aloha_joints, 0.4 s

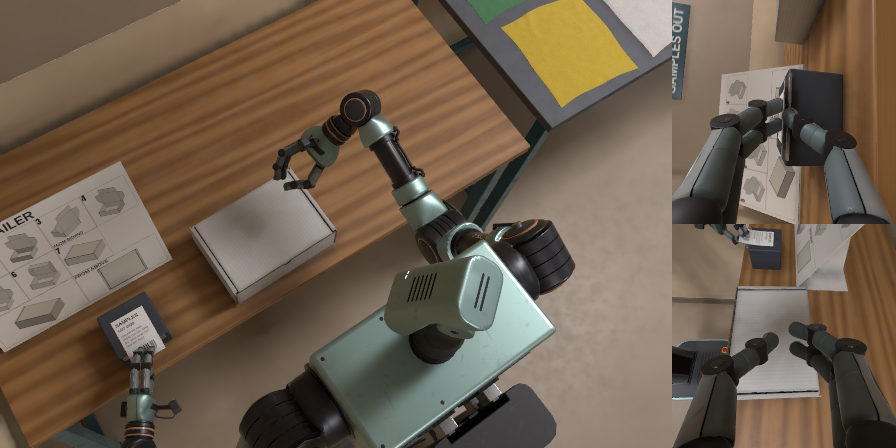R joints 23 2 86 51 -100 10, 546 -78 1037, 5 74 -67, 100 1 9, 10, tips 0 -14 146, 12 13 146, -12 13 146. L joints -17 31 63 152 -57 -131, 424 363 882, 83 -55 -11, -13 1 -99, 0, tips 0 6 146, 12 -7 147, -12 -7 146. Torso joints 851. Base. Camera -25 294 2476, 27 -26 -93, -57 -82 6
[-0.300, 0.538, 1.091, 2.650, -0.992, -2.283, 0.00, 0.000, 0.006, 0.146, 0.012, -0.007, 0.147, -0.012, -0.007, 0.146, 0.407, 0.041, 1.502, 0.896, -1.744, 0.180, 0.08, 0.000, -0.014, 0.146, 0.012, 0.013, 0.146, -0.012, 0.013, 0.146, 0.851, 0.000, 0.000, 0.000]

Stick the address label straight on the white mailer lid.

[-0.292, 0.533, 1.074, 2.655, -1.009, -2.297, 0.00, 0.000, -0.003, 0.141, 0.012, 0.000, 0.144, -0.012, -0.002, 0.144, 0.406, 0.040, 1.502, 0.895, -1.744, 0.180, 0.08, 0.000, -0.014, 0.145, 0.012, 0.013, 0.146, -0.012, 0.013, 0.147, 0.851, 0.000, 0.000, 0.000]
